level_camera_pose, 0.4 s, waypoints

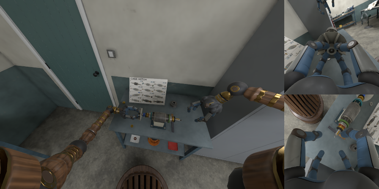R 397 608 379, -42 91 0, 28 13 95, 90, tips 0 -55 179, 55 0 179, 0 54 179, -54 0 179. L -38 779 491, 98 0 -17, -16 -37 -91, 27, tips 0 24 178, 23 0 178, 0 -23 177, -24 0 178. Base. Head 0 46. Camera 896, 0 72 69, 100 0 0
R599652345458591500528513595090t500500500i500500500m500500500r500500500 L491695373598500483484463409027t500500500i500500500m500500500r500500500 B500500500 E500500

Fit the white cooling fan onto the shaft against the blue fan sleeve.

R599652345458591501528512595090 L495695372598501483484463409013t500486492i479501489m500521488r522500488 E499501
